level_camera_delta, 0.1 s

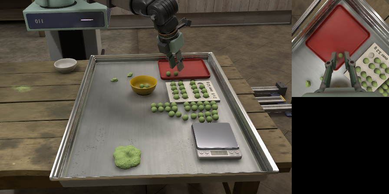R 102 445 922, 24 93 26, 74 0 -67, 22. Camera 494, -1 53 85, 100 2 0

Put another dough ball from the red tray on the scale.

R500512500500501501500
